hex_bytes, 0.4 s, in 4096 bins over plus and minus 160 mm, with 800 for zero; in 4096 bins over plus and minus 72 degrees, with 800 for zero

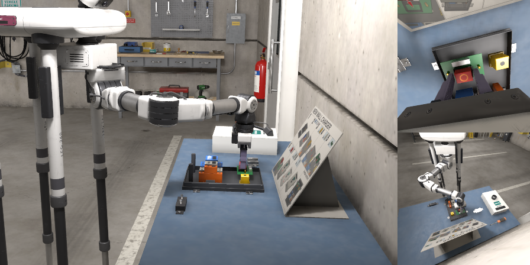R 169 521 1621, -1 100 0, -6 0 -100, 45. Base. Camera 584, 0 24 97, 100 -1 0

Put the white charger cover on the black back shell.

7EA6DC5008028018818EE800800800
